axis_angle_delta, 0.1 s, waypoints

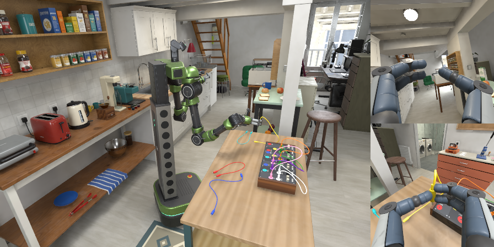R 518 -453 234, 95 -18 -24, -16 -98 14, 2, tips 0 -8 126, 12 11 131, -12 10 131. L 497 474 450, 69 52 51, 69 -69 -22, 21, tips 0 20 130, 12 -18 131, -12 -18 131. Base. Camera -446 -1693 877, 28 88 -39, 95 -32 -5

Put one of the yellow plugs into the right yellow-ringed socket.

right position: -0.6 -2.4 -2.4; rotation: -0.13 0.31 -0.94 0.4; gripper: 0.0; thumb: 0.0 1.3 -0.9; index: 0.0 -1.3 -0.8; middle: 0.0 -1.4 -0.9
left position: 0.0 0.0 0.0; rotation: 0.67 -0.73 0.13 0.2; gripper: 2.1; thumb: 0.0 0.0 0.0; index: 0.0 -0.1 0.0; middle: 0.0 -0.1 0.0
base: 0.1 0.1 0.0
